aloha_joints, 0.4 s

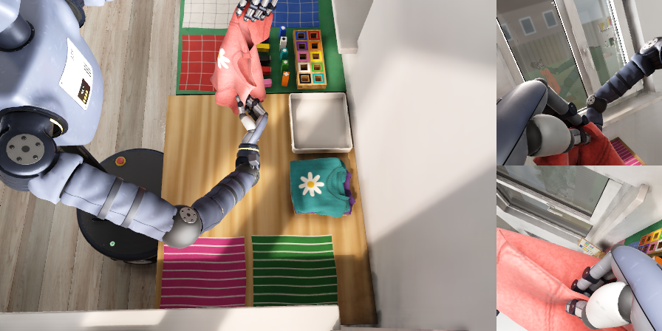R joints 65 22 -114 68 45 59 127, 496 64 1013, -50 81 31, 85 53 0, 0, tips 15 38 125, 21 52 126, 4 51 125, -12 47 122, -28 48 110. L joints 73 21 -25 65 126 -108 -33, 500 109 1302, -47 -46 -75, 11 81 -57, 0, tips 14 -43 125, 23 -51 126, 2 -52 127, -13 -47 122, -28 -49 109. Torso joints 775. Base. Camera 487 -534 1985, 2 37 -93, 100 -3 1
[1.273, 0.365, -0.443, 1.139, 2.196, -1.886, -0.577, 0.00, 0.014, -0.043, 0.125, 0.023, -0.051, 0.126, 0.002, -0.052, 0.127, -0.013, -0.047, 0.122, -0.028, -0.049, 0.109, 1.131, 0.387, -1.982, 1.190, 0.786, 1.021, 2.211, 0.00, 0.015, 0.038, 0.125, 0.021, 0.052, 0.126, 0.004, 0.051, 0.125, -0.012, 0.047, 0.122, -0.028, 0.048, 0.110, 0.775, 0.000, 0.000, 0.000]

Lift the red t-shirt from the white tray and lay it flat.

[1.273, 0.365, -0.443, 1.139, 2.196, -1.886, -0.578, 0.00, 0.020, -0.080, 0.107, 0.018, -0.031, 0.116, 0.005, -0.039, 0.120, -0.013, -0.047, 0.122, -0.027, -0.050, 0.109, 1.131, 0.387, -1.982, 1.190, 0.786, 1.021, 2.211, 0.00, 0.019, 0.074, 0.107, 0.019, 0.031, 0.116, 0.005, 0.043, 0.121, -0.012, 0.047, 0.122, -0.028, 0.048, 0.110, 0.775, 0.000, 0.000, 0.000]
